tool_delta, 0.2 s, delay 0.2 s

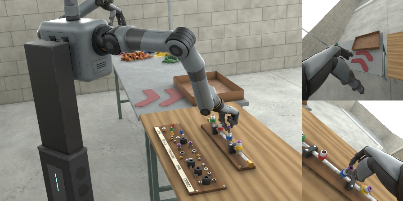R 312 728 1609, 7 100 7, 94 -9 32, 4, tips 16 33 123, 25 62 124, 6 45 63, -13 42 57. L -217 310 2186, 0 100 0, -61 0 -79, 96, tips 17 13 122, 29 -106 123, 6 -107 125, -18 -107 121. Base. Camera 841, -2 34 94, 100 7 0

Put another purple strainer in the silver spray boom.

R499498522500500500496t503507499i499494498m500500500r500501500 L500500500 B500500500
